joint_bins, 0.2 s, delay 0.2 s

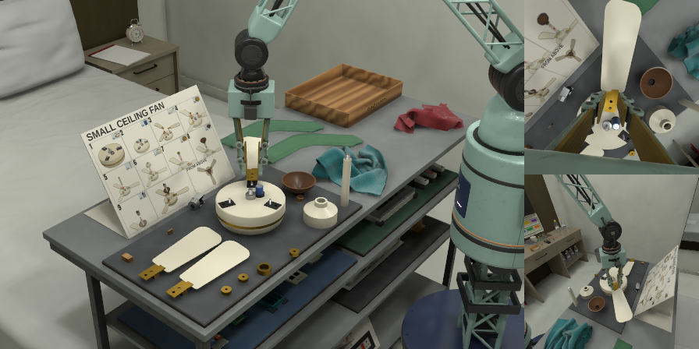R joints -5 39 112 0 29 95, 735 67 930, 0 0 -100, -100 -1 0, 29. Torso joints 148. Base. Camera 627 1719 1885, 4 -86 -51, -100 -5 0

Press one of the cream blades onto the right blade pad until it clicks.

128 129 128 128 127 128 23 128 128 128 128
